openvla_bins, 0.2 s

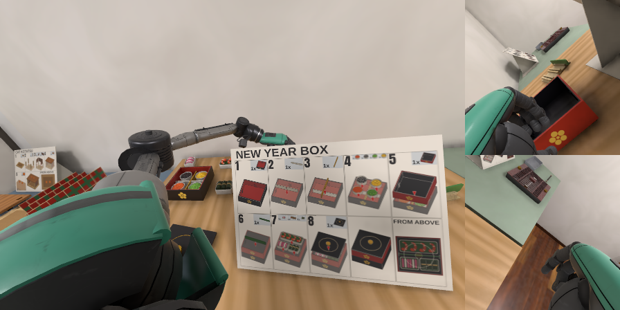R 369 42 59, 17 87 47, 97 -6 -24, 41, tips 15 8 124, 15 85 126, 6 44 74, -10 40 66, -21 39 60. L 214 17 616, 52 78 36, -82 32 48, 28, tips 15 -25 124, 21 -68 125, 4 -68 125, -12 -69 122, -27 -71 109. Base. Head 56 23. Camera 440, -16 -86 -48

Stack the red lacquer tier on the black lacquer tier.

128 128 128 128 128 128 107 128 128 128 128 128 128 128 128 128 128 128 128 128 128 128 152 127 122 127 143 128 75 128 128 128 128 128 128 128 128 128 128 128 128 128 128 128 128 128 128 128 128
